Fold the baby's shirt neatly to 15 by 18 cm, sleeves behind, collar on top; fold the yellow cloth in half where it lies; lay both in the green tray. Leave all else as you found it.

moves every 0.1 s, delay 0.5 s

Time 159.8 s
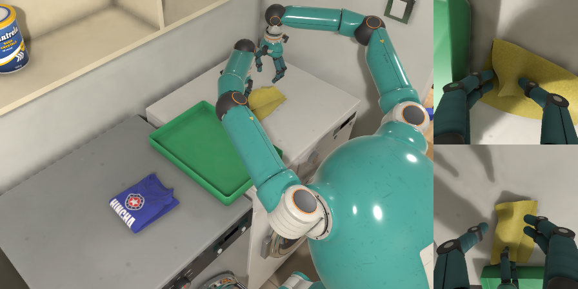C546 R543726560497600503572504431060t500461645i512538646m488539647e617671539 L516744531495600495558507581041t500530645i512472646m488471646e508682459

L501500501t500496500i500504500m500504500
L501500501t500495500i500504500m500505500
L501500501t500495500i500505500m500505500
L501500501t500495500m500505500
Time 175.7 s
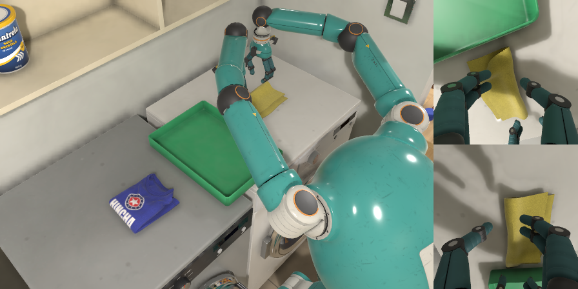C546 R535731564501600499571499430045t500469645i512531647m488532646e604676537 L512729534501600502459499591048t500533645i512467647m488468646e509675458

R500509499e503500500 L496509499500490499500t500496500i500502500m500503500
R502508498 L497511499499491498500t500499500m500502500
R503507497 L498513499498492498500t500497500i500503500m500503500
R504507497 L500515499498493498500t500501500i500501500m500500501
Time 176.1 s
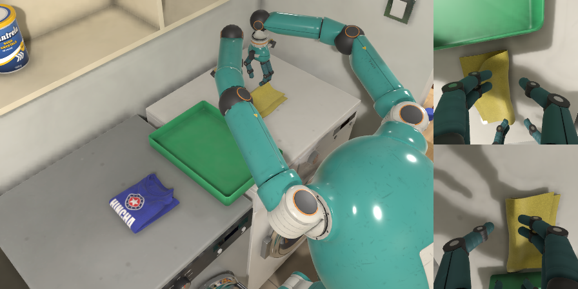C546 R534735564502600498571498430041t500471645i512529647m488529646e603678538 L510732536502600503445499584045t500532645i512469647m488469647e510678459

R504505497 L502515497m500499500
R503504496 L504513495500499500500i500499500m500499500
L503507496
hold
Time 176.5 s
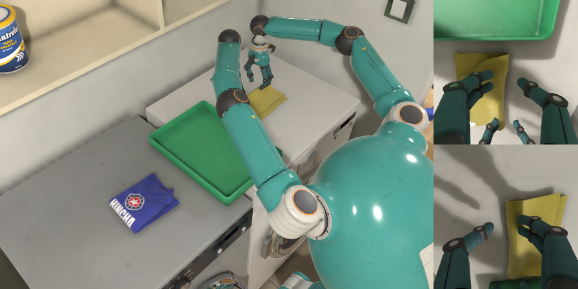C546 R535740564501600499571498430040t500471645i512528647m488529646e604679538 L508736536502600503431499572039t500528645i512472646m488472646e508680459

hold
hold
hold
R500501500i500501500 L500501500
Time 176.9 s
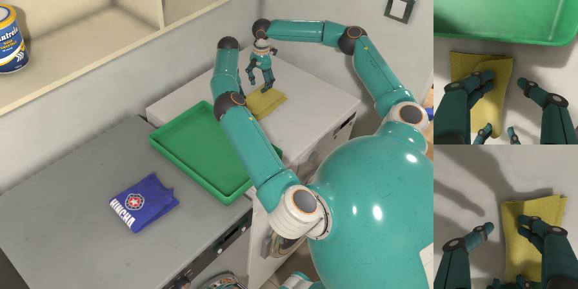C546 R536742563501600499571498430040t500471645i512528647m488528646e606680539 L509743534504600502427502568039t500529645i512473646m488472647e506682458

R501502500 L500502500
R500503500 L500503500
R500503500 L500503500
R500503500 L500502500
L500502500
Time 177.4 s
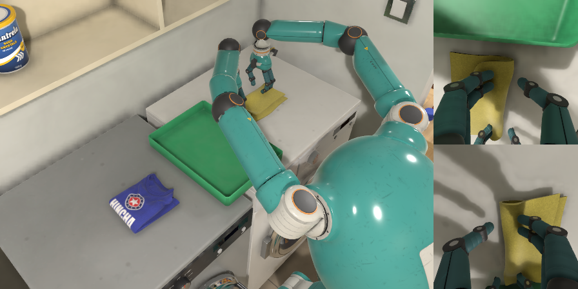C546 R536742562501600499571498430040t500471645i512528647m488528646e606680539 L509743534504600502427502568040t500529645i512472646m488472647e505682458

Rm500500501 L500503500
R500502500 L500503500
R500503500
Li500499501
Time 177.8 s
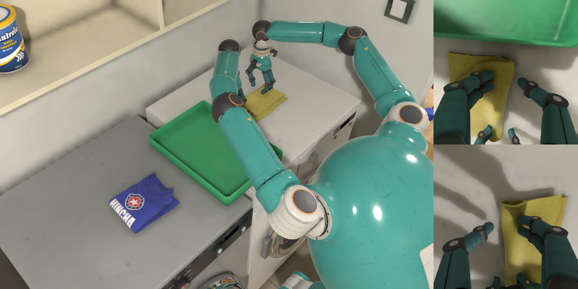C546 R536743562501600499571498430040t500471645i512528646m488528646e606680540 L509744534504600502427502568040t500529645i512472646m488472647e505682458

Ri500501501
hold
hold
Rt500501500i500499500m500499500 L500502500t500499500i500501500m500501500
R501503500t500505499i500496499m500495499 L501503500t500494499i500504499m500505499
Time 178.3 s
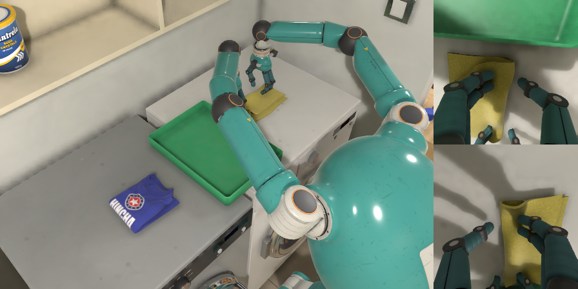C546 R536743562501600498571498430040t500471645i512528647m488528647e606680540 L509745534504600502427502568039t500529645i512473647m488472646e505682458

R502503500t500504500i500496500m500496500 Lt500500501i500501500m500500501
R502502500t500501500i500499500m500499500 L501502499t500496500i500503500m500503500
R501502500t500503500i500496500m500497500 Li500502501
R501502500t500499500i500500501m500501500 L501502499t500496500i500503501m500504500
R502502500t500503500i500497500m500498500 Lt500497499i500501500m500502500
R501502500t500502501m500498501 L501502500t500498500i500502500m500502500
R501502500t500503501i500495500m500497501 L501502500t500496500i500504500m500504500
R502502499t500504500m500497501 L501502499
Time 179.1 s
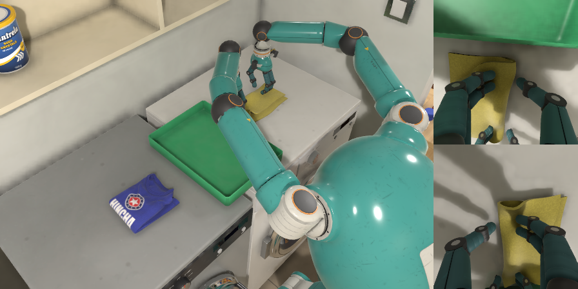C546 R537743562501600498571498430033t500474645i512525646m488525646e607680540 L510745534504600502427502568035t500527645i512475646m488474646e505682458

Rt500505500i500496500m500496500 Lt500496501i500503501m500504501
R501502500t500505500i500495500m500496500 L500502500t500496501i500503501m500504501
R501502500t500505500m500496500 L501502500t500495500i500504500m500504500
R501502500t500505500i500496500 L501502499t500494500i500505500m500506500
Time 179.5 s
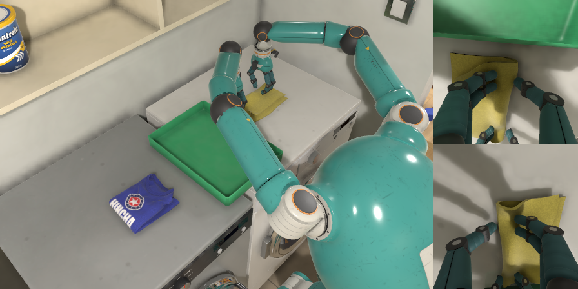C546 R537743561501600498571498430029t500476645i512522646m488523646e607680540 L510745533504600502426502568027t500522645i512478646m488478646e504682457

R501502500t500505500i500496500m500497501 Lt500494499i500505500
R502502500t500505500i500496500m500497501 L501503500t500494500m500506500
R502502500t500505500i500496500m500496500 L501503499t500494499i500505500m500507499
R501502500t500505500i500496500m500496500 Lt500494499i500505500m500506499
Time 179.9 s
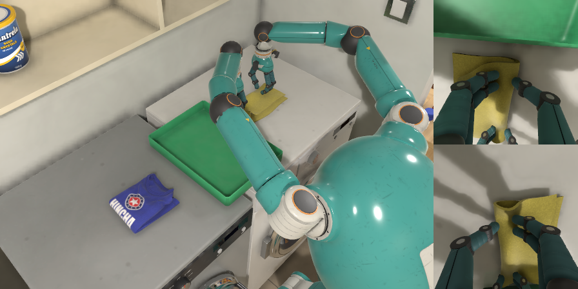C546 R538743560501600498571498430020t500481645i512518646m488519646e608680540 L511745532504600502427502568020t500518646i512481646m488481647e504681457

R501502500t500505500i500496500m500496500 L501503500t500494500m500506500
R501502500t500505500i500496500 L501503499i500505500m500505500
R501503500t500506499i500495500m500495500 Lt500495500m500506500
Rt500507499i500495500m500495500 L500503500t500498499i500505500m500507499
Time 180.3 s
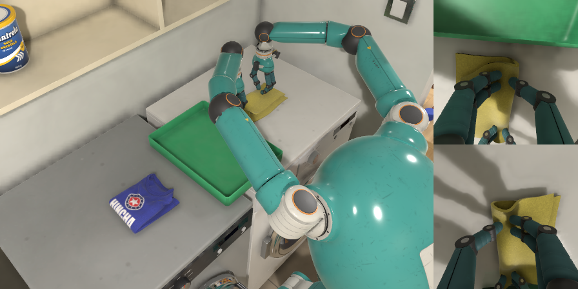C546 R539743560501600498571498430010t500487645i512513646m488514646e609679540 L512745532504600502427502568010t500513646i512486646m488485647e503681456

Rt500502499i500494500m500494500 Li500505500m500507499
Ri500493499m500494499 Li500506500m500508499
Ri500493499m500493499 Li500506500
Ri500493499m500493499 L499503501i500504499m500504498
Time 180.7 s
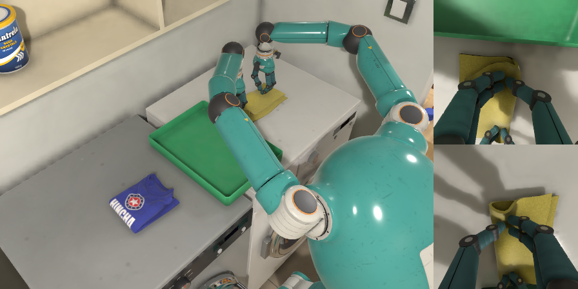C546 R539743559501600498571498430003t500491646i512511647m488511647e610679540 L512745531504600502427502568000t500508646i512490646m488490647e502680456

Ri500498499 Lt500492497i500505497m500507497
Rt500506497i500495497m500497498 Lt500487494i500509495m500510495
Rt500511495i500491496m500494497 Lt500485493i500510495m500511495
Rt500515493i500487494m500491495
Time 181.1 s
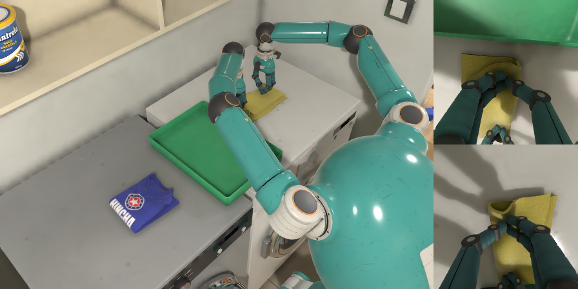C546 R539743559501600499571498430000t500493646i512508648m488508647e610679541 L513745531504600502427502568000t500508646i512493647m488494648e502680456

hold
hold
Ri500491496
hold
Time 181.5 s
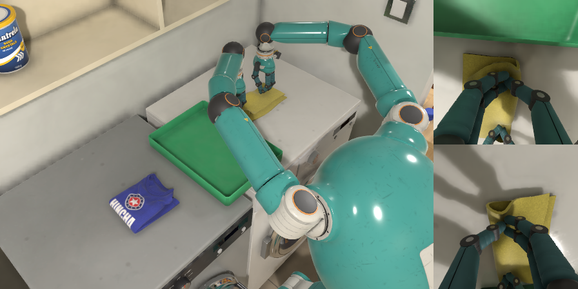C546 R539743559501600498571498430000t500492646i512506647m488503647e610679541 L512745531504600502427502568000t500505645i512498646m488498647e502680456

Lm500508496
hold
R500501501t500510495i500492496m500494497 L500501500t500491495i500506497m500507496
R501498501t500504497i500497498m500498498 L500498500t500497498i500501499m500501498
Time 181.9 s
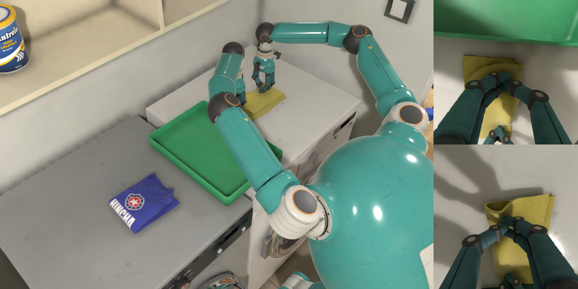C546 R539743559501600499571498430000t500497644i512502646m488501645e610679541 L512745531504600502427502568000t500502644i512500645m488500646e502680456

R500495501t500496500i500505500m500506500 L500495500t500505500i500494501m500494500
R500494501t500492501i500508501m500509501 L500493500t500510502i500490502m500489501
R500493500t500491502i500509501m500509502 L500492500t500509502
R500492500m500507501 L500492500t500509502i500492501m500490501
R500491500t500494500i500506500m500506500 L500492500500502500500t500506500i500494500m500493500
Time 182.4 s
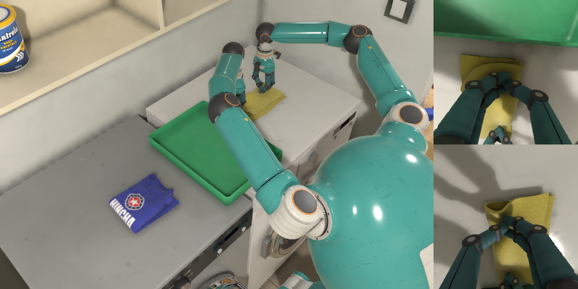C546 R539743559501600499571498430000t500497644i512502646m488502645e610679541 L512745531504600502427502568000t500502644i512499645m488500646e502680456

R500491500t500496500m500504500 L500492500500506500500m500496500
R501491500500500501500t500495500i500505500m500505500 L501492500500510501500t500505500i500495500m500496500
R502491500 L503492499500513501500t500503500
R504490500500499501500t500495500i500505500m500505500 L504491498500515501500t500504500i500496500m500496500
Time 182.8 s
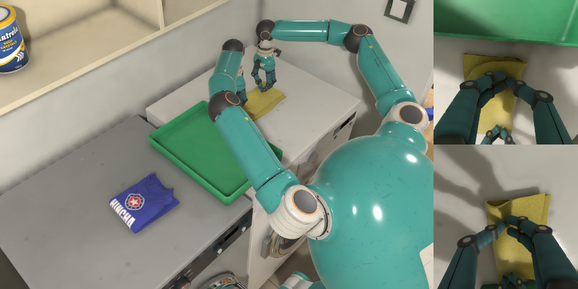C546 R539741560501600499571498430002t500490645i512509646m488509646e610678540 L512742531504600502427502568000t500509645i512492646m488492646e503679456

R504490500i500504500 L504491498499516501500
R504490500500500501500t500495500i500506500m500506500 L505492497499517502500t500504500i500496500m500496500
R505490500499500501500t500496500i500504500m500504500 L506493497500517502500
R505491500499500501500t500494500i500506500m500506500 L506493497500517501500t500504500i500496500m500496500
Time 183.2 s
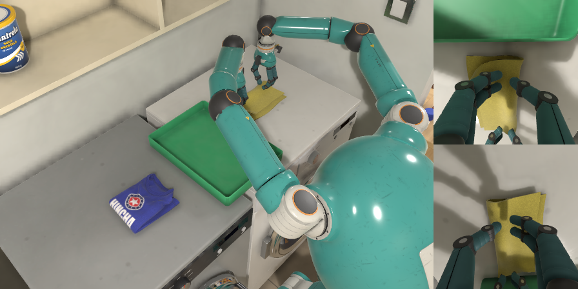C546 R540736560500600499571499430015t500483645i512515646m488515646e611677540 L513738531503600501435501576013t500516645i512485646m488485646e504678456

R504493500500499501500t500496500i500504500 L505494497500517501500
R504495501500499501500t500495500i500505500m500505500e507495499 L505496497499517501500t500503500i500496500m500496500
R504496501t500497500m500503500 L505497498499517501500
R503497500t500496500i500504500m500504500 L505498498499517501500t500503500i500497500m500497500
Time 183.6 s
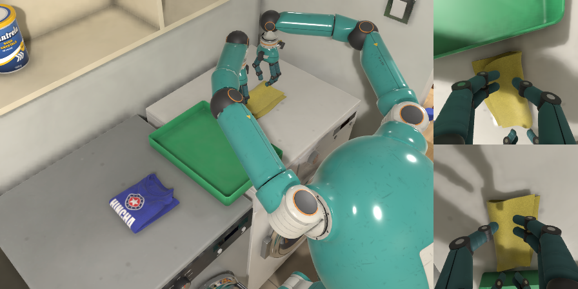C546 R541732560499600498572500430026t500478645i512521646m488521646e613675540 L515735530501600500455501590021t500520645i512481646m488482646e505676456

R502498499 L504498498499517500500
R502497499t500497500i500504500m500504500 L504498498499517500500t500503500i500497500m500497500
R503497500499500501500 L505499498499516500500i500498500
R503498500t500497500i500503500m500503500 L505499498499516501500t500503500i500497500m500497500
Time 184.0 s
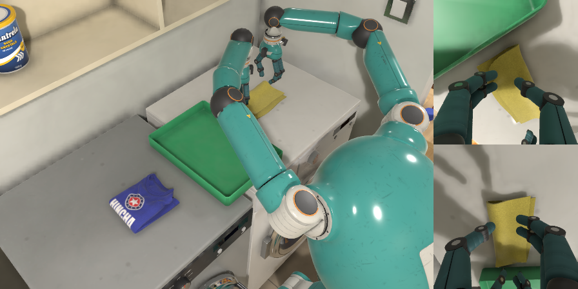C546 R543729560497600498572500431037t500473646i512526647m488526646e616674540 L517732529500600499480501598029t500523645i512478646m488478646e505674455

R502499500 L504499498499516501500
R501499500t500496500i500503500m500503500 L504499498499515500500t500503500i500497500m500498500
R502499499 L504500498499514500500i500498500m500498500
R502499499t500497500i500503500m500503500 L504500498499514501500t500502500i500498500m500498500
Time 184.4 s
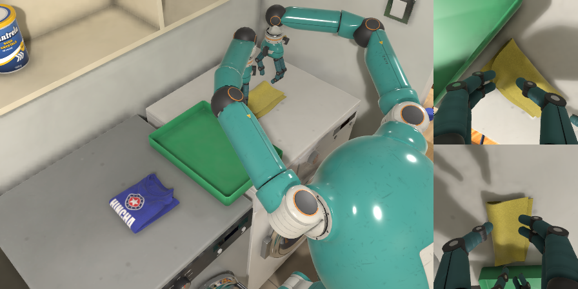C546 R544728559497600498572500431044t500469646i512530647m488530647e617673540 L519731528499600498507502600035t500526645i512475646m488475646e505674455

R501499500 L504499499499513501500m500498500
R501499500t500497500i500503500m500503500 L504499499499512500500t500502500i500498500m500498500
Rt500498500 L503500498499512500500
R501500499 L502501498499510500500
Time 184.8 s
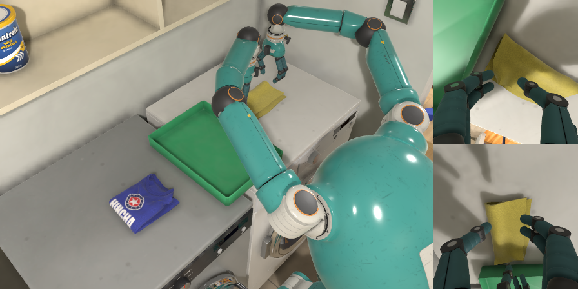C546 R545727560497600497572500431050t500466646i512533647m488533646e619673540 L521731527498600497530503595040t500530645i512472647m488472646e505674456

hold
L501500500
hold
hold
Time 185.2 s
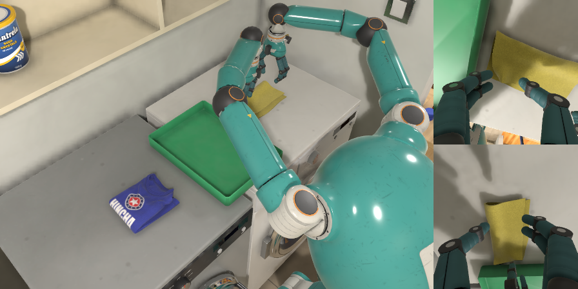C546 R546727559497600497572500431055t500463645i512535647m488535646e619673540 L522730527497600496546505589044t500531645i512470647m488470646e506674456

L499502499t500501500i500499500m500499500
L498505499500499500500t500502500i500497500m500497500
L498507498500498500500t500502500
L499508498500498500500t500503500i500497500m500496500
L499509498500498500500
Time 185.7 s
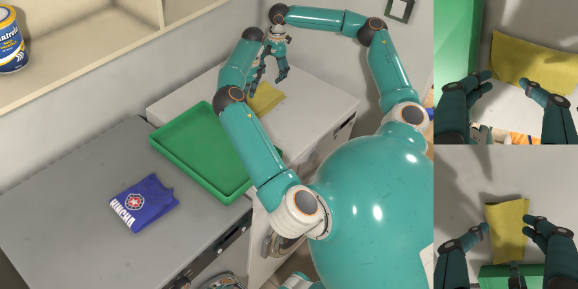C546 R546727559497600497572500431057t500462645i512536647m488536646e620673540 L523730526497600496554505584045t500532645i512469647m488469646e506674456

L498510499500497499500t500503500i500498500
L499511499
L500511499500499500500t500501500
L500511500e499502500
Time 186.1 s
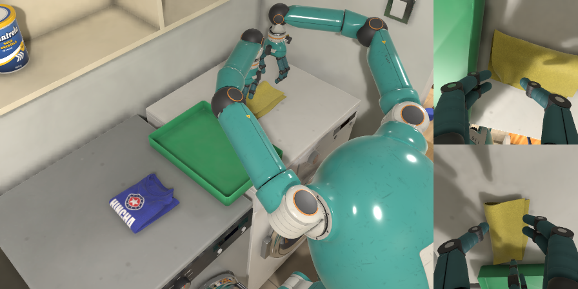C546 R546727559497600497572500431057t500462645i512536647m488537646e620673540 L523732526497600496553505585049t500533645i512467647m488468646e505675456

L500510501e500501500
L500509500
L500509500
L499508500
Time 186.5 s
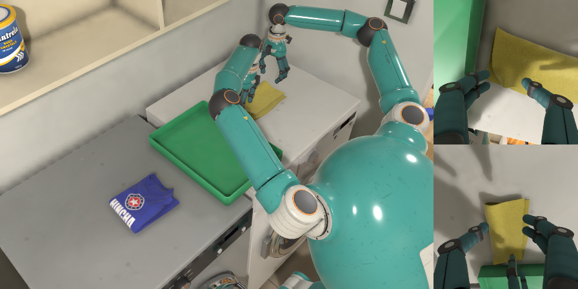C546 R546727559497600497572500431057t500462645i512536647m488537646e620673540 L522737525498600496550505587054t500536645i512465646m488465646e503677455

L500506500
L500503500
hold
hold
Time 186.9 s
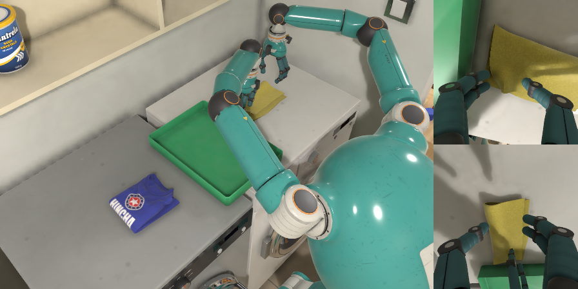C546 R546727559497600497572500431057t500462645i512536647m488537646e620672540 L522741525497600496550505587054t500537645i512465646m488465646e503678455

L500501501t500498500i500501500m500501500
L500502502t500494500i500504500m500504500
Lt500499500i500501500m500501500
L500501501t500496500i500504500m500504500
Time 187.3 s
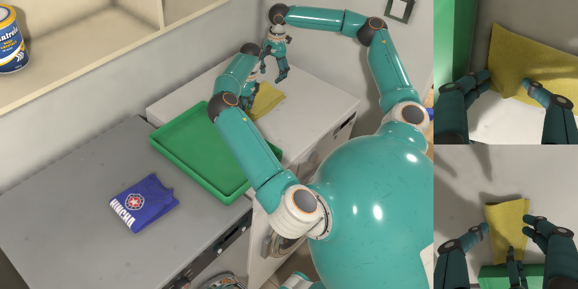C546 R546727559497600497572500431057t500462645i512536647m488537646e620672540 L522744525497600496550505587054t500537645i512465646m488465646e502679456

L500500502t500491498i500507499m500507499
Lt500488498i500509499m500509499
L500500501t500489498i500509499m500509499
L500500502t500492499i500508499m500508499
Lt500493499i500508499m500507499
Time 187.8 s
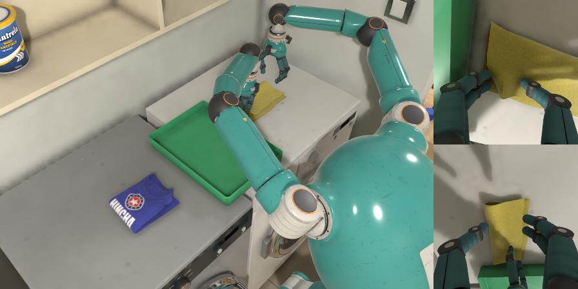C546 R546727559497600497572500431057t500462645i512536647m488537646e620672540 L522744525497600496550505587049t500534645i512467647m488467646e503680456

L500500501t500494499i500507499m500507499
L500500502t500494499i500506499m500506499
Lt500498500i500503500m500503500
L500500501t500503503i500499502m500498502
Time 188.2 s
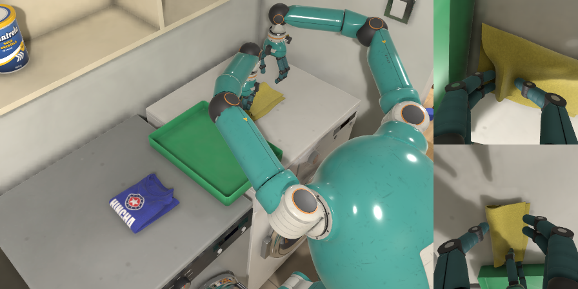C546 R546727559497600497572500431057t500462645i512536647m488537646e620672540 L522744526497600496550505587029t500522643i512476646m488476646e503680456

L500500502t500503502i500498501
Lt500498500i500502500m500502500
L500500501t500491497i500507498m500507498
L500500502
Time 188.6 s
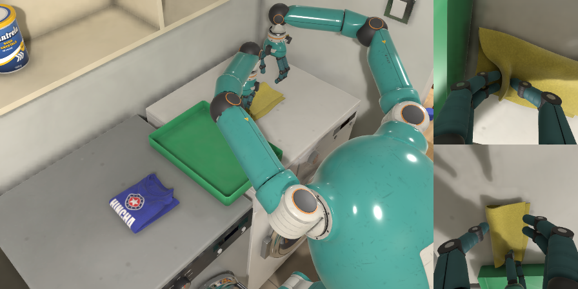C546 R546727559497600497572500431057t500462645i512536647m488537646e620672540 L522744527497600496550505587014t500515642i512484645m488484644e504680457

Lt500494498i500506498m500506498
L500500501t500496499i500504499m500504499
L500500501m500504499
L500500501i500504499
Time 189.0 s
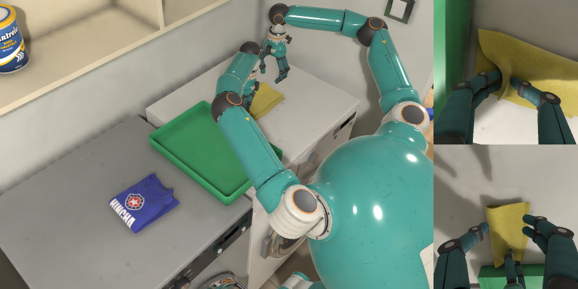C546 R546727559497600497572500431057t500462645i512536647m488537646e620672540 L522744527497600496549505587015t500516644i512484646m488483646e505681457

Lt500496499
Lm500504499
Li500504499
Lt500496499i500505499
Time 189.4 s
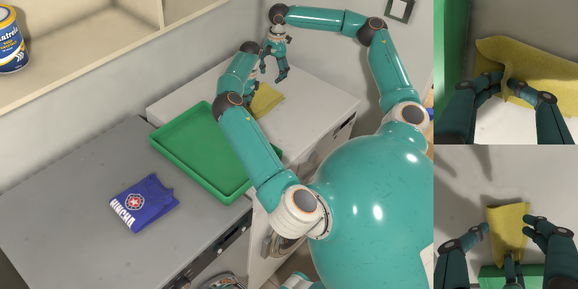C546 R546727559497600497572500431057t500462645i512536647m488537646e620672540 L522744528497600496550505587004t500510642i512489644m488488644e505681458

Lm500504499
Lt500495498
Li500506498m500505499
hold
L500497500500500499500
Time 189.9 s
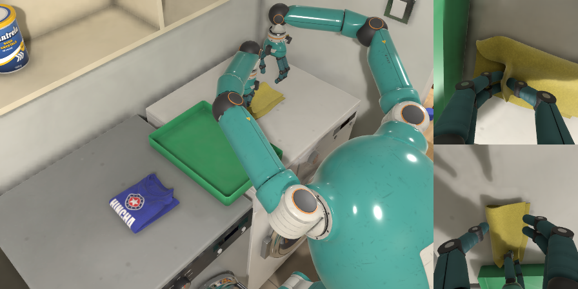C546 R546727559497600497572500431057t500462645i512536647m488537646e620672540 L522744528497600496550505587003t500509643i512489645m488489645e506681458

L499494500499500499500t500494498
L499492500498500498500
L499491500498500498500
L498489500498500498500m500505498
L498487500497500497500i500507498
L498487500497500497500
L499488500497500497500
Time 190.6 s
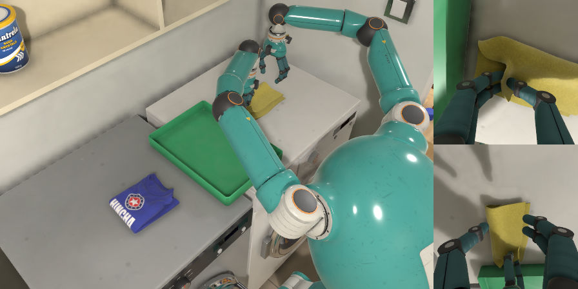C546 R546727559497600497572500431057t500462645i512536647m488537646e620672540 L522743528498600495550505587002t500509643i512489645m488490645e506681458

L498489500497500498500
L498490500498500498500t500493497
L499492499498500498500
L499494499
